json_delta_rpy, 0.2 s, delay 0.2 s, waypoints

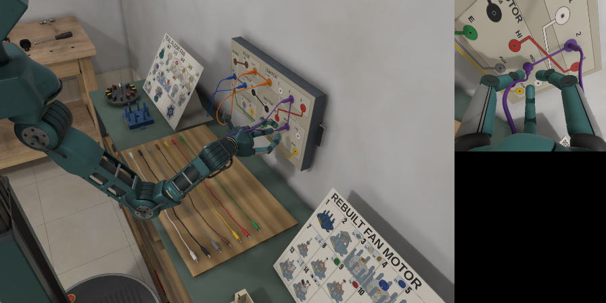R 675 -132 1124, 100 1 -1, 1 -86 51, 23, tips 0 -20 153, 17 10 152, -17 10 152. Base. Camera 121 -834 1766, 38 67 -63, 88 -48 2

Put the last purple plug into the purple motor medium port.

{"arm": {"position": {"x": -1.3, "y": -1.1, "z": -0.3}, "rotation": {"roll": 10.1, "pitch": 0.4, "yaw": 0.0}, "thumb": {"thumb_x": 0.0, "thumb_y": 0.1, "thumb_z": 0.0}, "index": {"index_x": -0.3, "index_y": 0.4, "index_z": 0.0}, "middle": {"middle_x": -0.5, "middle_y": 0.5, "middle_z": -0.6}}, "base": {"forward": 0.1, "left": 0.0, "turn_left": 0.0}}
